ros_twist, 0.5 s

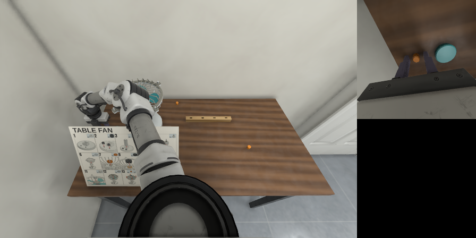R 723 437 16, 0 1 -100, -1 -100 -1, 36. Base. Head 0 52. Camera 246 0 703, 62 0 -78, 0 -100 0

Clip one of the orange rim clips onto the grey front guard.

twist: {linear: {x: 0.000, y: 0.000, z: 0.000}, angular: {x: 0.00, y: 0.00, z: 0.00}}
gripper: {position: 0.000}
cmd_vel: {linear: {x: 0.000, y: 0.000}, angular: {z: 0.000}}
head: {pan: 0.00, tilt: 0.00}
